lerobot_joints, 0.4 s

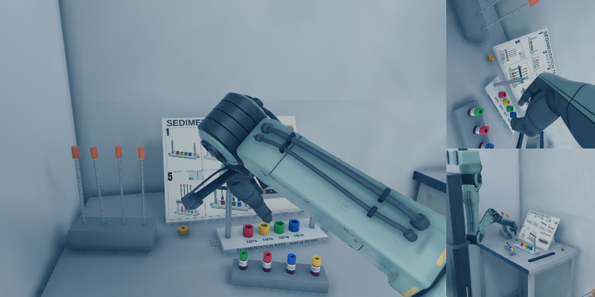R joints -26 -7 118 -46 -85 15, 493 17 130, 1 -55 -83, 99 -10 8, 18, tips 20 30 148, 20 82 150, 8 52 90, -13 48 80. Torso joints 789. Base. Camera 57 292 394, 88 -39 -27, -40 -92 2
{"j1.pos": -26.2, "j2.pos": -7.4, "j3.pos": 118.2, "j4.pos": -46.2, "j5.pos": -85.2, "j6.pos": 14.9, "grip.pos": 16, "thumb_x.pos": 19.9, "thumb_y.pos": 29.7, "thumb_z.pos": 148.5, "index_x.pos": 20.1, "index_y.pos": 82.3, "index_z.pos": 150.1, "middle_x.pos": 8.0, "middle_y.pos": 52.2, "middle_z.pos": 89.7, "ring_x.pos": -13.3, "ring_y.pos": 48.3, "ring_z.pos": 79.9, "t1.pos": 789.2, "forward.pos": 0.0, "left.pos": 0.0, "turn_left.pos": 0.0}

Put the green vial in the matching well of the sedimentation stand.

{"j1.pos": -36.9, "j2.pos": -11.8, "j3.pos": 114.4, "j4.pos": -51.1, "j5.pos": -80.9, "j6.pos": 17.2, "grip.pos": 16, "thumb_x.pos": 19.7, "thumb_y.pos": 29.0, "thumb_z.pos": 148.5, "index_x.pos": 19.8, "index_y.pos": 82.4, "index_z.pos": 150.3, "middle_x.pos": 7.9, "middle_y.pos": 52.1, "middle_z.pos": 89.8, "ring_x.pos": -13.3, "ring_y.pos": 48.3, "ring_z.pos": 79.3, "t1.pos": 789.2, "forward.pos": -0.1, "left.pos": 0.0, "turn_left.pos": 0.0}
